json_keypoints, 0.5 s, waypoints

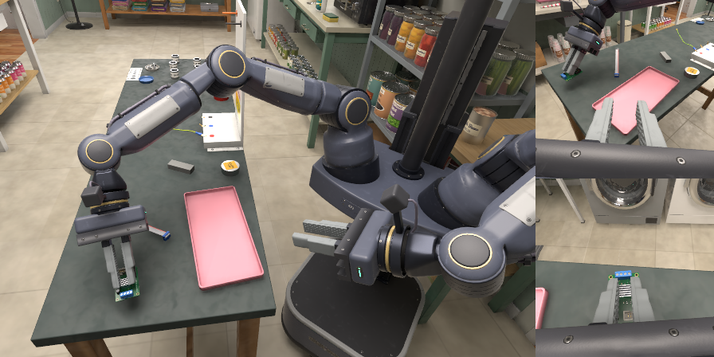R 700 -302 61, 40 60 -69, 82 -57 -3, 13. L 515 -58 188, 6 -93 -37, -100 -5 -5, 26. Camera 854 73 584, -66 -41 -63, -57 82 7
{"right": {"points": [652.6, -374.7, 143.5, 686.6, -292.7, 61.0, 713.6, -311.6, 60.0]}, "left": {"points": [507.5, 53.3, 232.4, 491.8, -59.1, 187.2, 537.8, -56.9, 189.3]}}

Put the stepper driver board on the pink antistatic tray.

{"right": {"points": [643.4, -379.7, 135.0, 652.7, -289.5, 55.8, 672.2, -294.2, 55.2]}, "left": {"points": [535.5, -4.4, 209.4, 518.2, -113.6, 157.4, 564.2, -111.9, 159.0]}}
